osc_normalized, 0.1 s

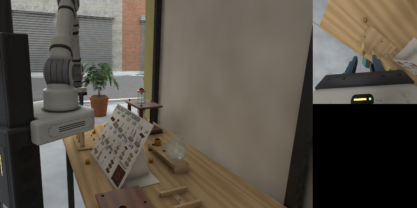R 333 253 926, 0 0 -100, 23 -97 0, 45. Base. Camera -591 -984 1293, 79 57 -22, 59 -81 3

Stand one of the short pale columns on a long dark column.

[-0.002, 0.004, -0.023, 0.000, 0.000, 0.000, 0.19, 0.000, 0.000, 0.000]
